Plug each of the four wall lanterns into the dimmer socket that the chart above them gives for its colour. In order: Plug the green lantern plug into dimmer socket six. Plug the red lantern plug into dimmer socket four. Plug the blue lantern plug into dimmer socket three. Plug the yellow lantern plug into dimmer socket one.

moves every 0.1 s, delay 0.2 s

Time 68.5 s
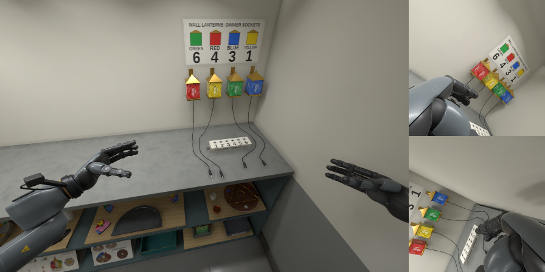C537 R593579316415503552548542577096t517487622i529606624m506607625r482607621e608583186 L445580332597505522522507403096t517513622i529394624m506393625r482393621e379578213

hold
R500498500 L500498500
R500491500e500491500 L500491500e500491500
R500483500e500483500 L500483500e500483500
R500478500e500478500 L500477499e500478500
R500474500e501476500 L500474500e499476500
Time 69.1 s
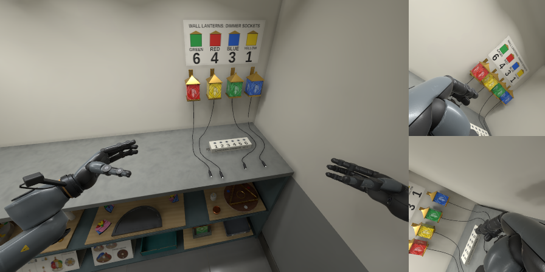C537 R593578316415503552548542577096t517487622i529606624m506607625r482607621e608582186 L445579332597505522522506403096t517513622i529394624m506393625r482393621e379577213

R500474500e501476500 L500475500e499476500
R500478500e500479500 L500478500e500478500
R500479500e500480500 L500479500e500479500
R500480500e500480500 L500480500e500480500
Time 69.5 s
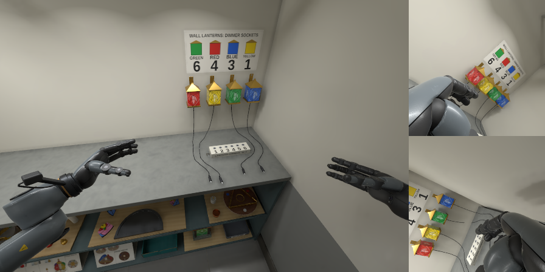C537 R593577316415503552548542577096t517487622i529606624m506607625r482607621e609583186 L445578332597505522522506403096t517513622i529394624m506393625r482393621e379578213

R500482500e499481499 L500482500e500482500
R500487500e498483499 L500487500e502484500
R500494500 L500494500
hold
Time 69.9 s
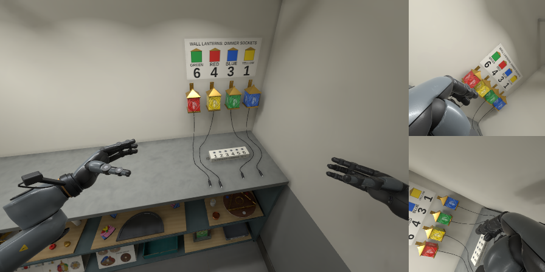C537 R593577316415503552548542577096t517487622i529606624m506607625r482607621e609583186 L445579332597505522522507403096t517513622i529394624m506393625r482393621e379578213

L500500500
hold
hold
hold
Lm500507500r500502500
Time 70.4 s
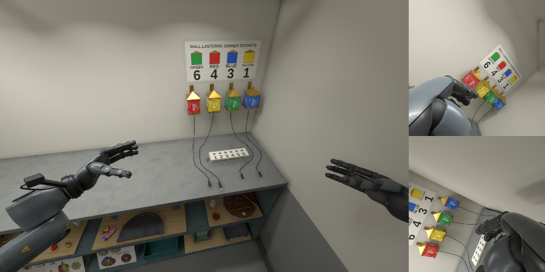C537 R593579316415503552548542577096t517487622i529606624m506607625r482607621e608583186 L445580332597505522522507403096t517513622i529394624m506393625r482393621e379578213

Lm500533495r502520501
Lm500556474r504551488
Li500501500m500553458r505563459
Lm500530460r503546449
Lm500510476
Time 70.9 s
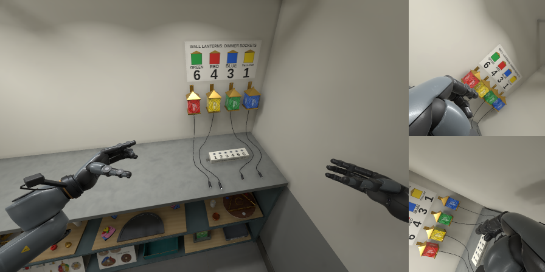C537 R593579316415503552548542577096t517487622i529606624m506607625r482607621e608583186 L445580332597505522522507403080t517513622i529394624m506438611r485429617e379578213

hold
Lm500501494r500500494
R499501500 L501501501t500497501i499508502m500500496r500499496
R494506499500500499500 L503505503501503503500t500492502i499513502
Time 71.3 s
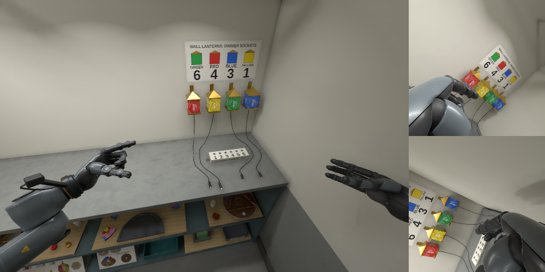C537 R593579316415503552548542577096t517487622i529606624m506607625r482607621e608583186 L445580332597505522522507403071t517513622i529395624m506456579r487461571e379578213

R487512498501499498500 L506511506502506506500t500488502i499516499r500499498
R480518497501498498500 L509517510503509509500t500490501i499511496
R475523496501498497500 L512521512504511512500t500490498i499510490
R472524496502497496500 L512522512505512513500t500490493i499511486
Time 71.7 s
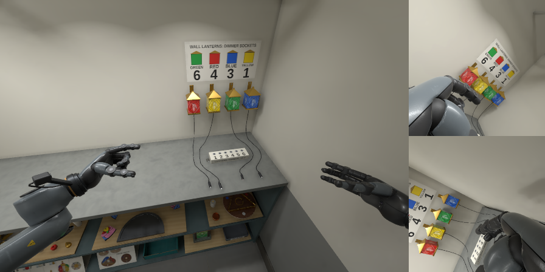C536 R589582316414504551548540578096t517487622i529606623m506607625r482607621e607584185 L447583334598510516515510402054t517504624i527410624m506456575r487460567e378577216

R472524497502497496500 L511522510504512514500t500489488i499511488
R473523497501496496500 L511522509504511514500t500488486i499510493
R473524497500496496500 L510521509504511514500t500490489i500502498
R473525499500495496500e499505503 L510520508503511514500t500490494i500504499
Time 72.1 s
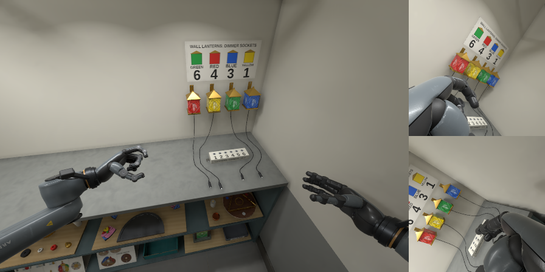C537 R576593314412507548547536581096t517487622i529606623m506607625r482607621e602589183 L452594338596529500494517402034t517490616i527424610m506456575r487460567e375573231

R473525500500495496500 L511520508503511514500t500500501i500503499
R474526501499495495500 L511520507503511515500t500495499i499510497m500500498r500500498
R474526501499494495500 L511518507503511515500t500497500i500501501m500500501r500501500
R475525500499494495500 L511517507503511514500t501494498i500503500m500500499r500500499
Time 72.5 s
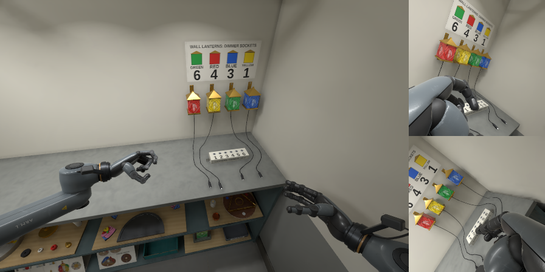C537 R564604313410513541543533584096t517487622i529606623m506607625r482607621e601592184 L457604341587548486474519405023t517482609i526429608m506456575r487460567e375569244

R475525500498494495500 L511518507502511514500t500500499i500496502m500500501r500500501
R473525500499494495500 L510518507502511515500t500499500
R473525501499495495500 L510517507502511515500
R473525500499495495500 L509517507502511514500
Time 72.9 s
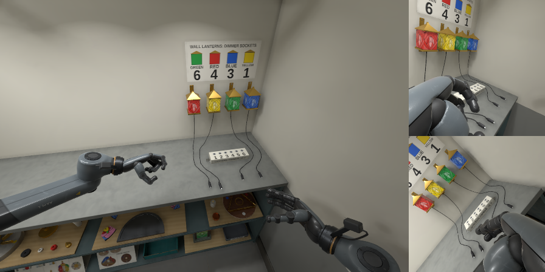C536 R552616313408520533538531587096t517487622i529606623m506607625r482607621e602595189 L461613343571566475455515412018t518478607i526431609m506456574r487460566e377567257

R474524500500494496500 L509517507501511514500
R474524500500494496500 L510517506501511514500t500501500
R473525499500494495500 L511517506501512514500
R474526499500494495500 L510516506501512515500
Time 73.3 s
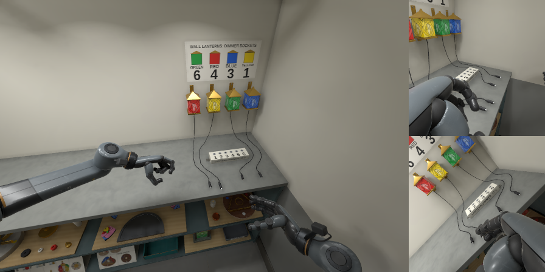C537 R540627313407526525532529590096t517487622i529606623m506607625r482607621e603599195 L465621346551579466438506422018t517477608i526430609m506456575r487460567e381567269

R476525499500494496500 L509515505502511514500
R480520499500495496500 L508512504502509511500
R484515499500497497500 L506508503501507509500
R491508499 L503504501
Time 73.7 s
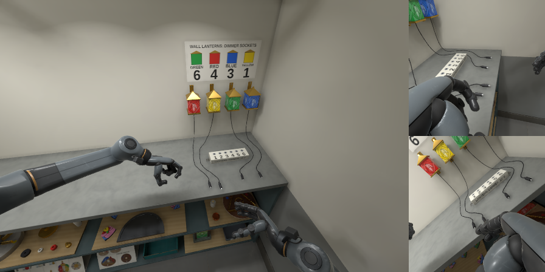C537 R529638312407532516526527593096t517487622i529606623m506607625r482607621e602604201 L468629348527588461426493433019t517478608i526430609m506456575r487460567e388566280

R498502499500499499500
R500500499
L500499500
B501500499
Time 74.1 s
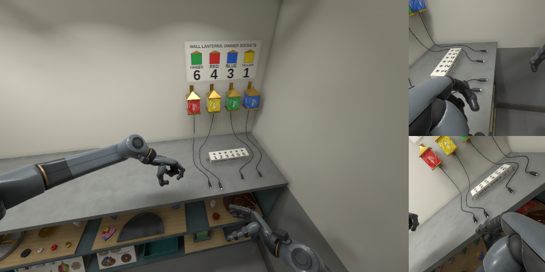C537 R526641312407534514524526593096t517487622i529606623m506607625r482607621e602606204 L469631349520590460423489437019t517478608i526430609m506456575r487460567e391566284

B506500491
B515500477
L501501502 B525499459
R502502503 L503502504 B534498445
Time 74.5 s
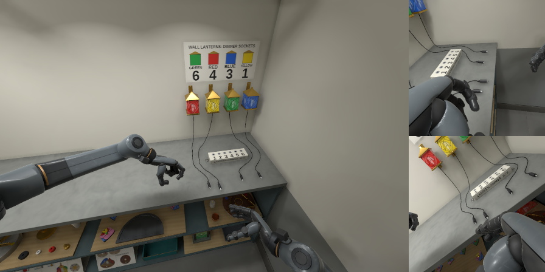C536 R526641313407534514524526593096t517487622i529606623m506607625r482607621e602606205 L469630349520590461423490437019t517478608i526430609m506456575r487460567e390566284

R503502503 L503502504499501501500 B541498436
B545497433
L501500501 B545497432
B542497436
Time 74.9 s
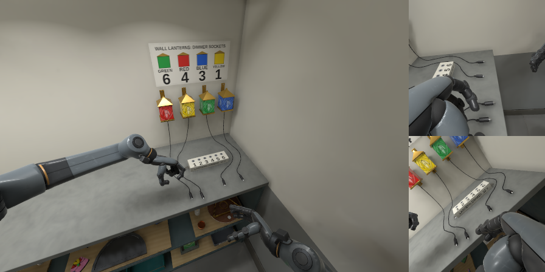C537 R526641312407534514524527593096t517487622i529606623m506607625r482607621e602606203 L469631349519590460423489437019t517478608i526430609m506456575r487460567e389566279

L501499498 B537498445
B529499457
L499499498 B519499473
L498498497 B509500488
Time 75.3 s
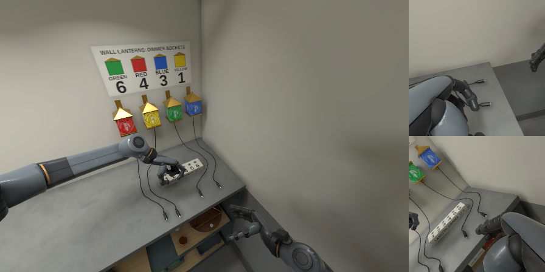C537 R526641312407534514524527593096t517487622i529606623m506607625r482607621e602606203 L470631348519590460423488437019t517478608i526430609m506456575r487460567e390566281

R498498497 L497498496
hold
hold
hold
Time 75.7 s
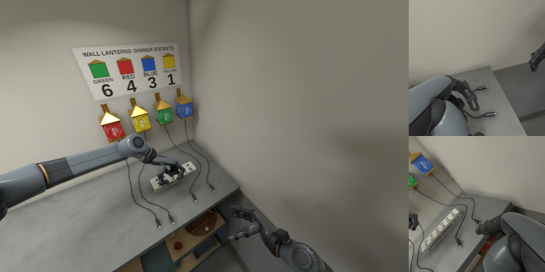C537 R526641312407534514524527593096t517487622i529606623m506607625r482607621e602606204 L469631349519590460423488437019t517478608i526430609m506456575r487460567e391566285

hold
L508510503 B500500500
L516520504
L524530506
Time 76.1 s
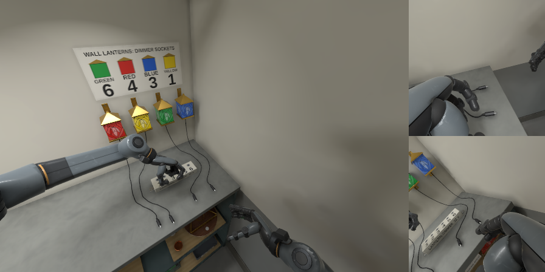C537 R526641312407534514524527593096t517487622i529606623m506607625r482607621e602606203 L469631349519590460423489437019t517478608i526430609m506456575r487460567e391566284

L530537509
L533540510
L533540509
L529539508
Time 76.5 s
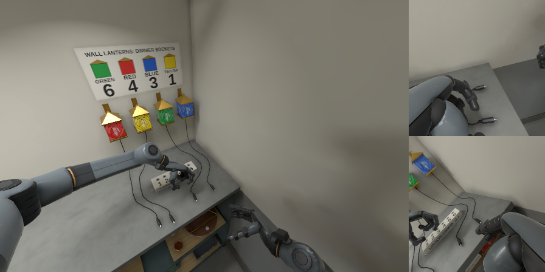C537 R526641312407534514524526593096t517487622i529606623m506607625r482607621e602606204 L481645352519589460423488438019t517478608i526430609m506456575r487460567e399573291

L523536506
L513527503
L504518501
L500509501
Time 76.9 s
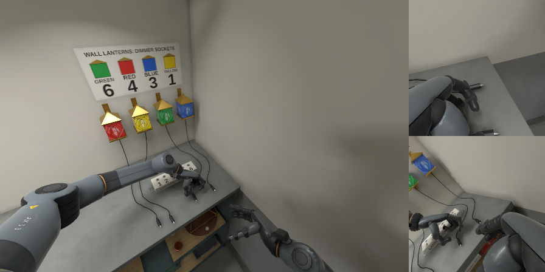C537 R526641312407534514524527593096t517487622i529606623m506607625r482607621e602606204 L492661355519589459423488438019t517478608i526430609m506456575r487460567e413584296

hold
L500500500
hold
hold
L498501499
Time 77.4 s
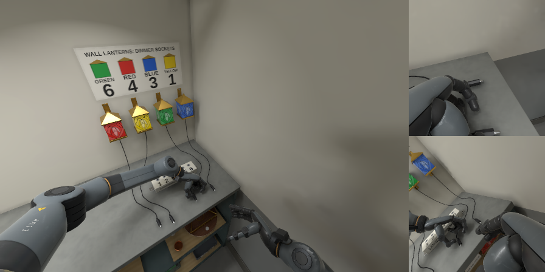C537 R526641312407534514524527593096t517487622i529606623m506607625r482607621e602606204 L493664356519590460423489437019t517478608i526430609m506456575r487460567e416587296

L496501498500500501500
L496502497
L496502497501499500500
L497503497
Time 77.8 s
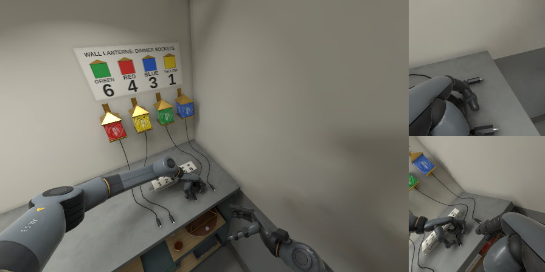C537 R526641312407534514524527593096t517487622i529606623m506607625r482607621e602606204 L492665355519590460423488437019t517478608i526430609m506456575r487460567e415587296

L497503499
L499504499
L500505499
L500505500
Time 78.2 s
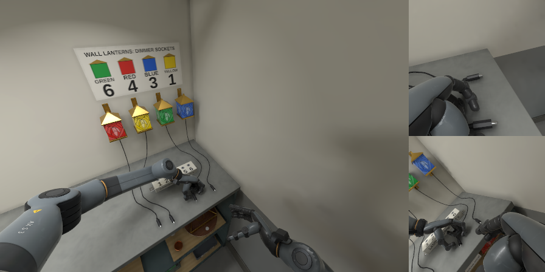C537 R526641312407534514524526593096t517487622i529606623m506607625r482607621e602606204 L490666354519590461424489436019t517478608i526430609m506456575r487460567e414587295

L499505500
L499499500
hold
L500500500
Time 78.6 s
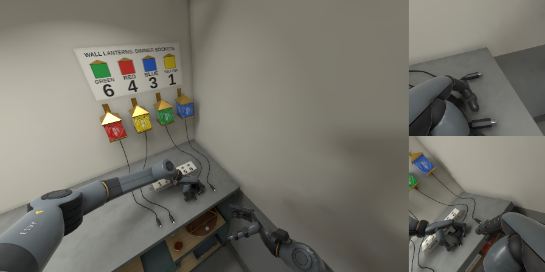C536 R526641312407534514524526593096t517487622i529606623m506607625r482607621e602606204 L490668354520590461424489436018t517478608i526430609m506456575r487460567e414588295

hold
hold
hold
L498499499t500496500i500504500
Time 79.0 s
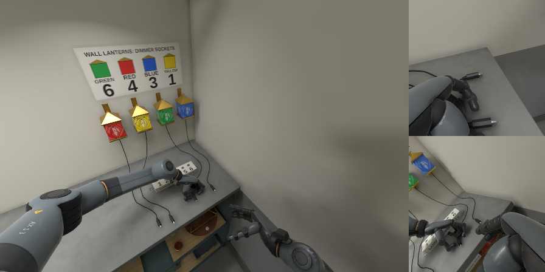C537 R526641312407534514524527593096t517487622i529606623m506607625r482607621e602606204 L490667354519590461424489436019t517478608i526430609m506456575r487460567e414588294

L496499499t500495500i500505500
L497500499i500505500
L499501500i500505500
L500501500t500498500i500505500
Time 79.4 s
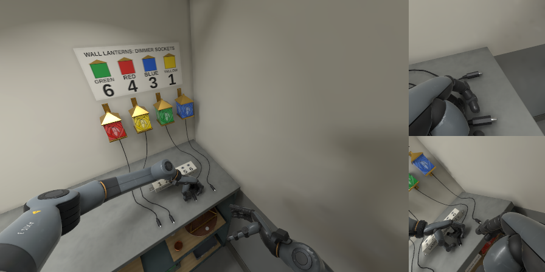C537 R526641312407534514524527593096t517487622i529606623m506607625r482607621e602606204 L489667354519590461424489436013t517474608i526433609m506456575r487460567e413587294

Li500505500
Lt500498500i500505500
Lt500497500i500505500
Lt500496500i500505500
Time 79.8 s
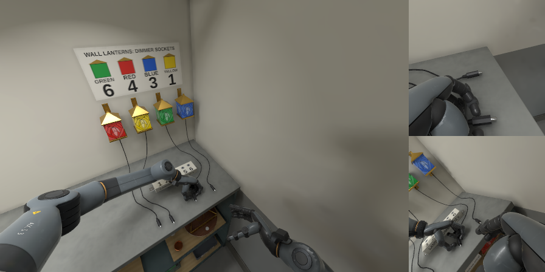C537 R526641312407534514524527593096t517487622i529606623m506607625r482607621e602606204 L489668354519590461424489436008t518472608i525439609m506456575r487460567e413588294

Li500505500
Lt500496500i500505500
Lt500499499i500502499
Lt500495498i499505497m500500498r500500498
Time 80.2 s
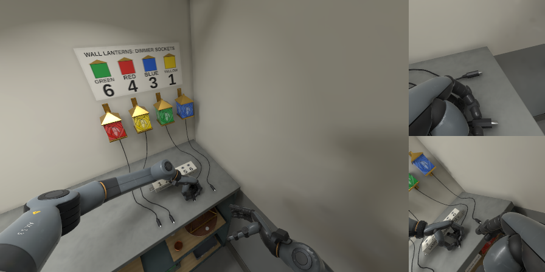C537 R526641312407534514524526593096t517487622i529606623m506607625r482607621e602606204 L489667354519590461424489436003t518469608i525444610m506456575r487460567e413588294

Lt501492496i500508495m500500497r500500497
hold
Lt501492497m500500497r500500497
L500499500t501495498i500504498m500500497r500500497
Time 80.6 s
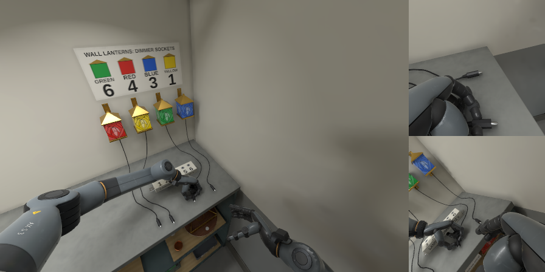C537 R526641312407534514524527593096t517487622i529606623m506607625r482607621e602606204 L489668354519590461424489436001t517468608i525446609m506456573r487460564e413588294

L500494500502500501500t501496499m500500497
L500487500505501501500m500500497r500500497
L500478503509502502500m500500497r500499498
L498471506512503502500
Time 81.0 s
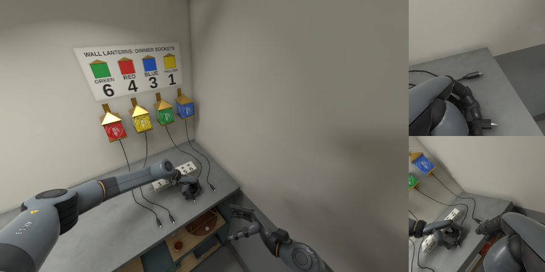C537 R526641312407534514524527593096t517487622i529606623m506607625r482607621e602606204 L489666354518591463424490436001t517468608i525446609m506456569r487460561e412587294

L497466511514503503500r500499499
L496466515516503503500
L496468517517504503500t501495498i500505498m500500499
L496471517517504504500t501496498i500504498
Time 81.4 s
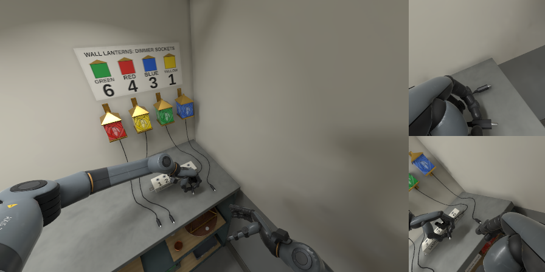C536 R526641312407534514524527593096t517487622i529606623m506607625r482607621e602606204 L488653358514597481422499438001t517468608i525446609m506456567r487459559e406578294

L496475517517504504500
L496481517517504503500
L495487518517504503500m500500501
L494492519517504504500
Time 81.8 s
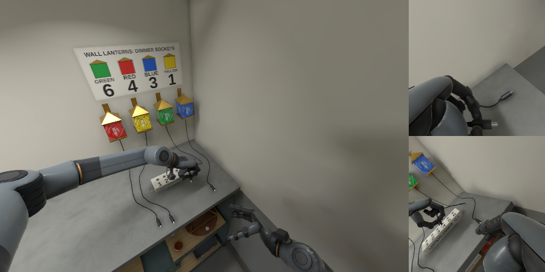C537 R526641312407534514524527593096t517487622i529606623m506607625r482607621e602606204 L486642366508599506418510444001t517469608i525446609m506456566r487458559e402570294

L493496519517503504500
L494497518517503503500
L494498518517504503500
L494498519518504504500
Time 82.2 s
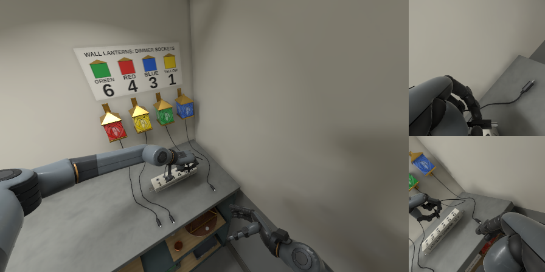C537 R526641312407534514524527593096t517487622i529606623m506607625r482607621e602606204 L483638375504595531414519452001t517469608i525446609m506456567r487458559e400568293

L494498519518504504500t501495498
L494498519517504503500
L495499519517504503500
L496499518518504504500i499505497m500500499
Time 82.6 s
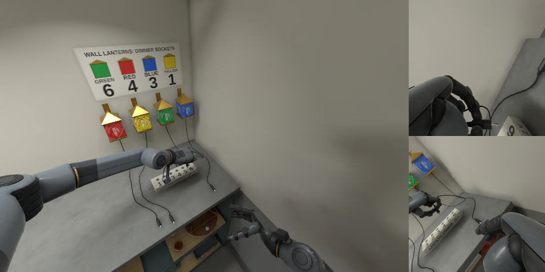C537 R526641312407534514524527593096t517487622i529606623m506607625r482607621e602606204 L481637385502584555411526464001t517469608i525446609m506456567r487458559e400571292

L496500518518504504500t501494498i499506497m500499498r500499499
L497502518518504503500t501493497i499506496r500499498
L497508516518503503500t502492497i500507496m500499498
L498512514517503504500
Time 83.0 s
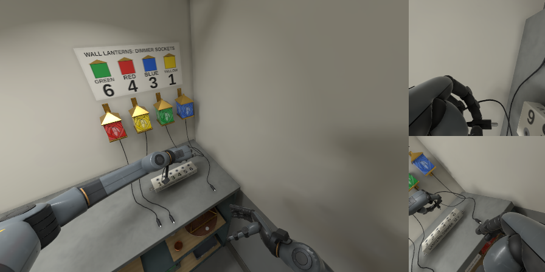C537 R526641312407534514524527593096t517487622i529606623m506607625r482607621e602606204 L479635394502567574407529476001t516469608i525446609m506455566r487458559e404590286

L499513511515503504500
L501511508512502502500m500500499
L501506504507501501500
Lt502493497r500500499
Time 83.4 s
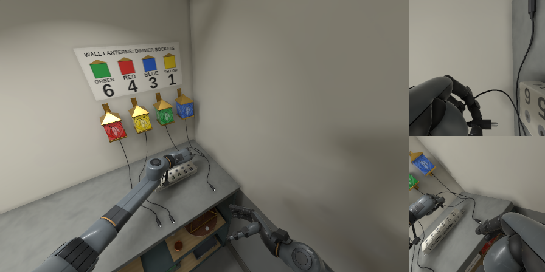C537 R526641312407534514524527593096t517487622i529606623m506607625r482607621e602606204 L477639400503550586405530486002t516468608i525446609m506455564r486458557e422612275

Lt502494498i500506497
Lt502496498i500504498
L501500500m500501502r500500501
Lr500500502
